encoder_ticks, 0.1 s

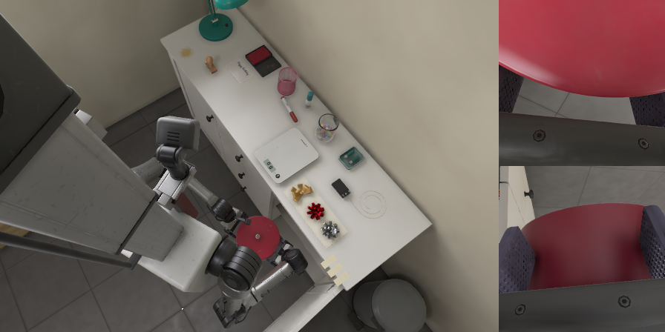R joints -26 -1 28 115 40 -100 73, 199 -303 504, 6 50 -86, -99 11 -1, 94. L joints 39 16 -105 103 -148 49 6, 219 -93 500, -5 -50 -87, -100 8 1, 94. Torso joints 170. Base. Camera 3 -313 2028, 31 20 -93, 49 -87 -3
1747,2041,2364,3352,2508,914,2882,94,2489,2225,858,3215,364,2609,2117,94,170,0,0,2048

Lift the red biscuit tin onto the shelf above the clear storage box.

1805,2077,2358,3273,2525,912,2864,94,2496,2165,872,3125,405,2564,2090,94,171,0,0,2048
